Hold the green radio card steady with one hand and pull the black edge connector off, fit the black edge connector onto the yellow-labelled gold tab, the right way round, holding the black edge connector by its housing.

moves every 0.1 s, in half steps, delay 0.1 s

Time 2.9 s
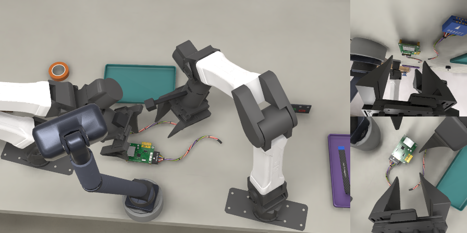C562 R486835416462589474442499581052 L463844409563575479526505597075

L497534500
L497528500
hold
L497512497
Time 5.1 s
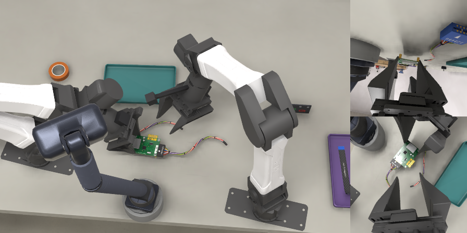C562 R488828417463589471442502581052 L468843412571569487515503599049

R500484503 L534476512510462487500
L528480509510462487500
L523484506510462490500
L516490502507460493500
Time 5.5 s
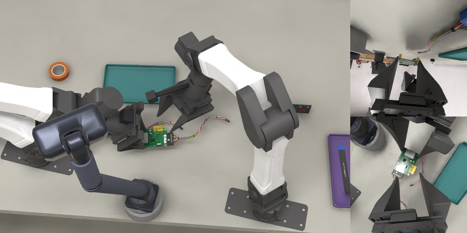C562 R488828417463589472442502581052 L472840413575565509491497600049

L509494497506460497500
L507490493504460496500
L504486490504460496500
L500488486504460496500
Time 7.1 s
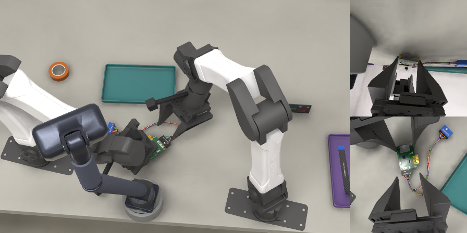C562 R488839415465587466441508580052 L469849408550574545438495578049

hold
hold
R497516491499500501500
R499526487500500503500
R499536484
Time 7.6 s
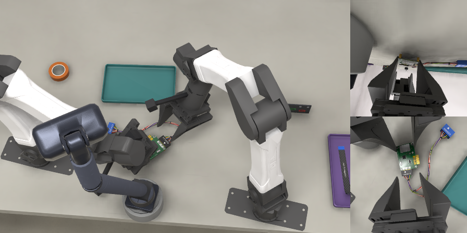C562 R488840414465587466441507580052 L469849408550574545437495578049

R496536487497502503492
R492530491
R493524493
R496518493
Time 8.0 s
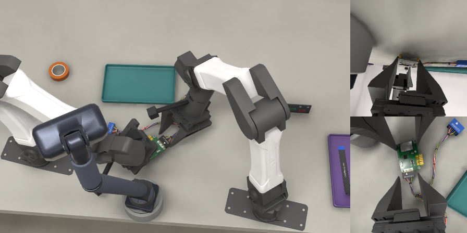C562 R487845413464587466441507580044 L469849408550574545437495578049

hold
R497508494
R496506496497500500460
R496506496497500500460
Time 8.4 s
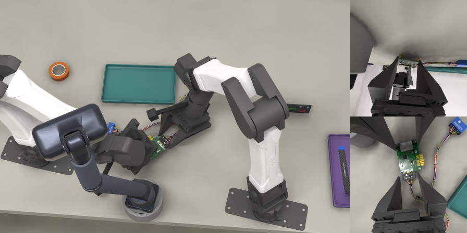C562 R487846412464587466441507580044 L469849408550574545437495578049

R496506496497500500460
R496506496497500500490
R497506497497500500490
R496506496497500500490
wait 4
R503508506501502499500 L421558494494506540500
R510510516506502494500 L402568492491508548500
R517512523510502490500 L384576491490508555500
R522514531516502487500 L369582483487512564500
R532518544520504483500 L350588482484512572500
R542522557524506479500 L335594478481514578500
R552524570530506476500 L328594473480514582500
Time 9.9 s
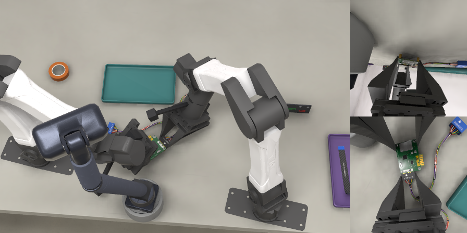C562 R488847414464588468441506581031 L468849409549574546438493578049

R560524578534508472500 L325596470478514583500
R569524587536510468500 L321596472478516583500
R574522592538510465500 L323592469478516583500
R570514585534508472500 L326594469478516583500
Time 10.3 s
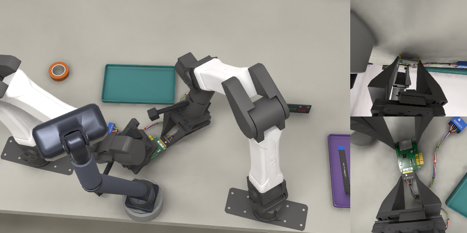C562 R489847415465588469442505581031 L468850409549574547437493577049

R562504571527504479500 L328592468477518582500
R546494553518502487500 L346588472480516573500
R514482511503494500500 L366582478484514566500
R501482490499492501500 L383574481487512558500
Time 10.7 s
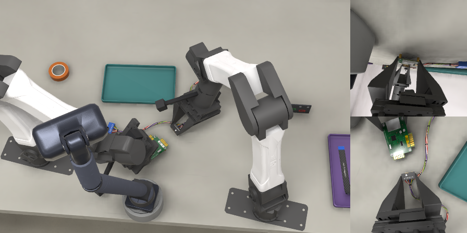C562 R495846421468591474444504583031 L469849409550574546437495577049

R497482486497494500500 L400566487490510549500
R497484486497496500500 L417560489493508541500
R493482484499496501500 L431552495495508535500
R490482490 L432552497495508535500
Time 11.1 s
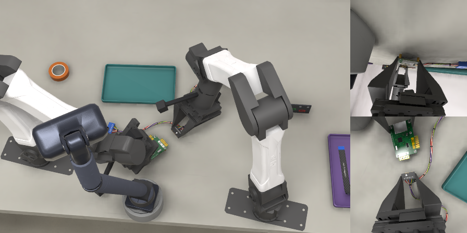C562 R495845418469590470442507581031 L470849408551573545436496577049

hold
hold
hold
R497484497503498497500 L452538497497510525500
R499480496504496493500 L473526496497516517500
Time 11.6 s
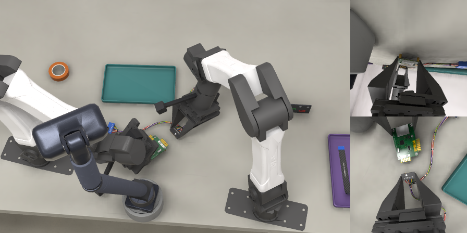C562 R494844418469590470441507580031 L470849408551573545437496577049

R497468497507492487500 L492514494497526508500
R494456497509490486500 L504504493496534501500
R493452496511486486500 L507502493494540500500
R496456493510484487500 L507500493496542499500
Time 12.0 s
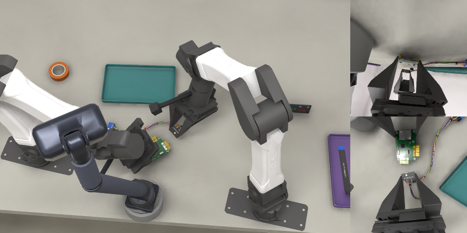C562 R494839416480594472436509576031 L471849407557575534452497588049

R496466493509482492500 L506498494496540499500
R496472493506480494500 L507498496497540497500
R494480491503478497500 L509498497497540497500
R494486491501476499500 L506498497496540496500
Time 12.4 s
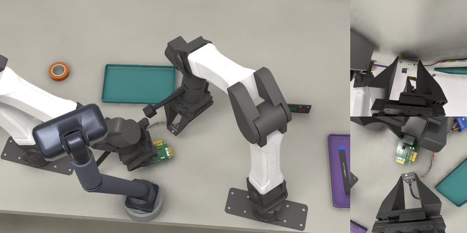C562 R493834415487595473428509569031 L472850406563576516477499597049

R496496490499476499500 L506498497496538496500
R496502490499476499500 L506498500497538497500
R494506489496476501500 L506498500496538499500
R492510489493478504500 L503498500494538500500
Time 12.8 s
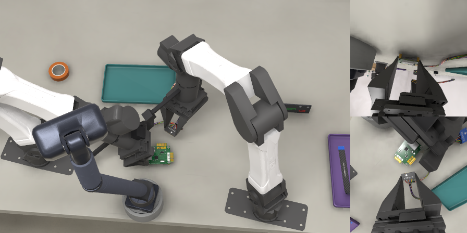C562 R492834413490595471418509557031 L472850406565576497501502600049

R494520489489482506500 L501498499494540500500
R494528489484486507500 L500498500496540499500
R492534489483490508500 L497498500496538499500
R492538489480494511500 L496498501494538500500
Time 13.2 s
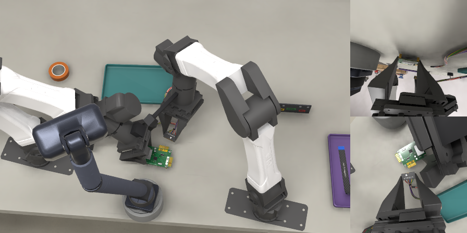C562 R491838411489592463413510549031 L472850406562576479526505596049

R494538491482496510500 L492502500494534503500
R497536494483498508500 L486508500494524506500
R496530496487500507500 L467520498497512514500
R497524497490500507500 L452534497498502521500
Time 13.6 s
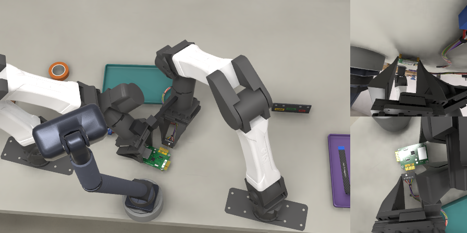C562 R490843410485587454412510546031 L471850406558575468542507590049

R499516499 L449536497498500524500
hold
L449534494
hold
R499510499
R493512501496504501500 L451536495498498524500
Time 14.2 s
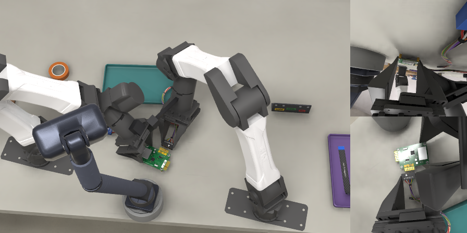C562 R490844410484586452411509546031 L471850407558575468542506590049

R489514503494508503500 L452536497498496524500
R487514498494506503500
R487508493496500501500 L453536498
R493500484494498500500 L453536504501496524500
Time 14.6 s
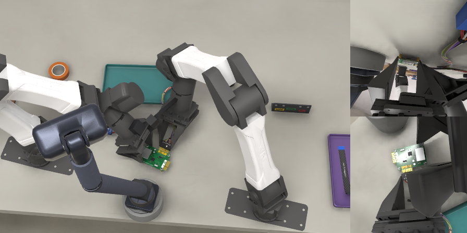C562 R488845410482585451412509547031 L471850407558575468542506590049

R494494480492498500500 L453538510503494525500
R494492480
L453538510503494525500
hold
R494492480490500501500
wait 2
R500498494496502499500 L452536502501496524500
R504504504501502496500 L452536497498496524500
R504504501501500496500 L452536497
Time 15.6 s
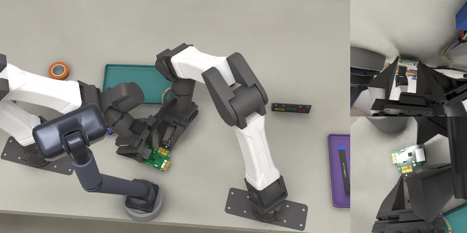C562 R488846410484586451412510547031 L471850407558575468542507590049

R496500493499498499500
R493494484494498500500 L452536505503494525500
R492488477490498501500 L453538510504494524500
R493488479490500501500 L453538510
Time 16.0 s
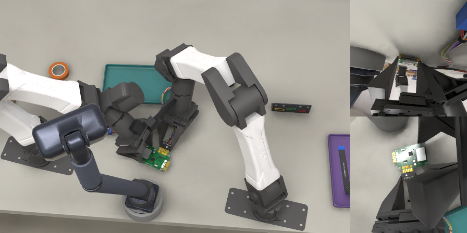C562 R488846409484586451412510546031 L471850407558575468542507590049

L453538510504492524500
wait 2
R492482463482502501500 L455542531514486526500
R486472443472504503500 L454544553524480527500
R481458421460506503500 L451550576532472530500
